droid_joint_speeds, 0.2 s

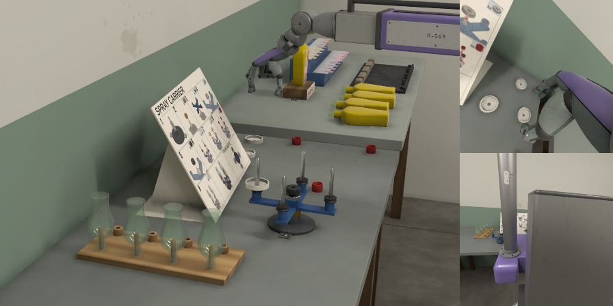R joints 14 88 97 4 -51 -6, 722 -145 181, 0 0 -100, 99 -17 0, 63, tips 15 8 122, 24 86 123, 7 86 123, -9 32 78, -18 32 70. Torso joints 701. Base. Camera 210 1884 720, 27 -90 -33, -96 -29 2

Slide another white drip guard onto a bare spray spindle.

[0.00, 0.00, 0.000, 0.00, 0.00, 0.00, 0.32, 0.000, 0.000, 0.000, 0.000, 0.000, 0.000, 0.000, 0.000, 0.000, 0.000, 0.000, 0.000, 0.000, 0.000, 0.000, 0.000, 0.006, -0.128, 0.00]
